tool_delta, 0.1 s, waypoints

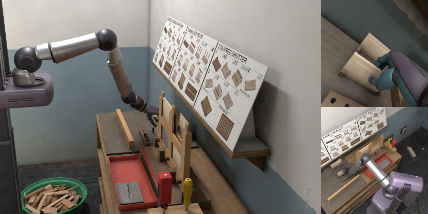R 3 805 1885, 23 97 5, 94 -24 23, 10, tips 15 36 124, 22 61 124, 3 61 123, -10 40 66, -21 40 59. Camera 1653, 1 35 94, 100 -3 0

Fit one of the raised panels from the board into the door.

R499507476501499501490t501514496i499494498m500493497r500500499l500500500
